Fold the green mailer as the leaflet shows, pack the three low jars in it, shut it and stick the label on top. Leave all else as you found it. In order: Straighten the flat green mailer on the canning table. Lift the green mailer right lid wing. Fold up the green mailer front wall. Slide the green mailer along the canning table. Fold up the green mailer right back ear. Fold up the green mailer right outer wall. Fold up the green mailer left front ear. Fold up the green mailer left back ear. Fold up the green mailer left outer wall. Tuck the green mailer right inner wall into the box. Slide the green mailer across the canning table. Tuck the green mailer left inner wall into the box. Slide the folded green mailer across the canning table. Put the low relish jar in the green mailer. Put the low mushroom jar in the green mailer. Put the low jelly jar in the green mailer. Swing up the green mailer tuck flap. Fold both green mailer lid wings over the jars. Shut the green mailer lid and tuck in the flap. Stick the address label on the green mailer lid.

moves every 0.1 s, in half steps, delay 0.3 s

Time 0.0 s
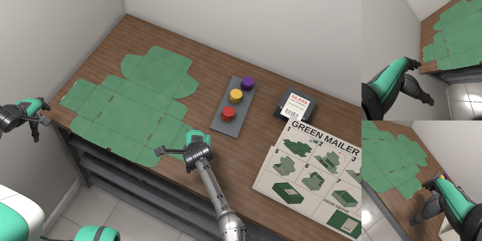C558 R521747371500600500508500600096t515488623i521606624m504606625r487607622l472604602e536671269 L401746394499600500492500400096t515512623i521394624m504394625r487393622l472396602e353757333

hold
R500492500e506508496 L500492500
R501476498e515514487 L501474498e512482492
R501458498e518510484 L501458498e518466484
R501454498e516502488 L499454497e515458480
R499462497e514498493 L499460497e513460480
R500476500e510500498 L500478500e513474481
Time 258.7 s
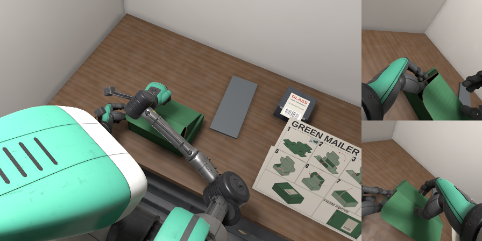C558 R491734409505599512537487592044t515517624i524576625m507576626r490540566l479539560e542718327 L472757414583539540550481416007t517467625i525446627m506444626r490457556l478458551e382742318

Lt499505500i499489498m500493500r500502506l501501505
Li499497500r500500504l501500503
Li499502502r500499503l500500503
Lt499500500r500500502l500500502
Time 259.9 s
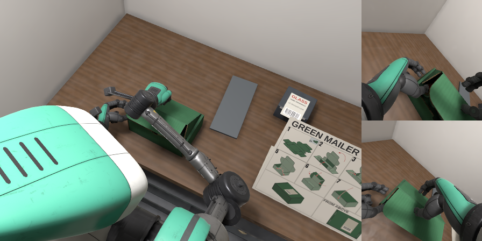C558 R491734409505599512537487592044t515517624i524576625m507576626r490540566l479539560e542718327 L469755413583539539549480415032t515477624i524430625m506430625r490459566l479460559e378740317

L486496502513502515500e487486501
L503508517517500525500e516510507
L518520534517500536500e534530532
L528518550516502544500e534530565
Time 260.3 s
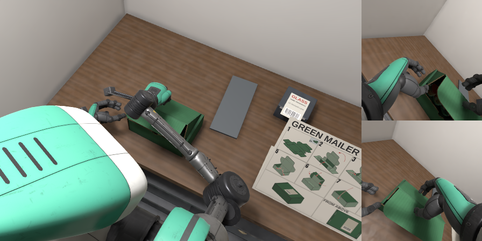C558 R491734409505599512537487592044t515517624i524576625m507576626r490540566l479539560e542717326 L461751410584541535545485412032t515477624i524430625m506430625r490460566l479461560e367732316

L532514562508508547500e528520600
L533504569497516547500e523504622
L532496571490524543500e520486633
L533492569485530539500e519472631
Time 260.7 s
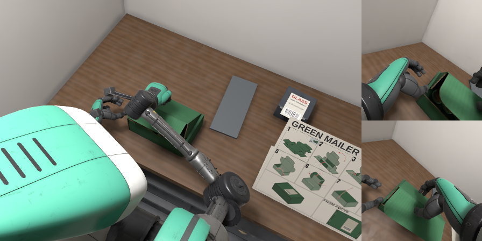C558 R491734409505599512537487592044t515517624i524576625m507576626r490540566l479539560e542718326 L464755416573555540545505411032t515477624i524430625m506430625r490460566l479461560e373737323

L534488565483538534500
L538486563482544527500
L539486556483548519500
L541486551488550512500
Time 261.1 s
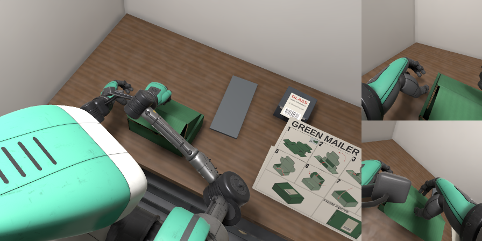C558 R491734409505599512537487592044t515517624i524576625m507576626r490540566l479539560e542717326 L470757431557578526527512404032t515477624i524430625m506430625r490460566l479461560e377735350

L542488543492552508500
L541492536494552504500
L543496528498554499500
L543498521503554497500
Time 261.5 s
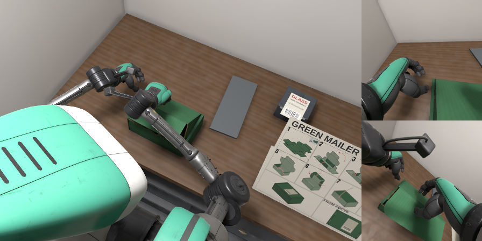C558 R491734409505599512537487592044t515517624i524576625m507576626r490540566l479539560e542717326 L479755444546588495487501401032t515477624i524430625m506430625r490460566l479461560e385724374

L542502514509552495500
L540506509511552494500
Rt500500501 L537508505514552493500
L537510501517552492500
